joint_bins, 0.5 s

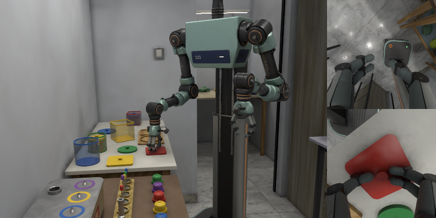R joints -16 -3 100 -3 -84 -17, 324 -223 809, 0 0 -100, 96 28 0, 30, tips 0 -25 129, 12 23 130, -12 23 130. L joints -26 10 137 10 -111 98, 261 258 972, 0 0 -100, 0 -100 0, 31, tips 0 24 146, 12 -23 147, -12 -23 147. Torso joints 870. Base. Camera 1410 800 1323, -74 -65 -19, -66 75 -3

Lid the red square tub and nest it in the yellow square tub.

128 128 128 128 128 128 14 128 137 129 128 119 129 128 118 128 128 128 128 128 128 128 62 128 128 128 128 128 128 128 128 128 128 128 128 128
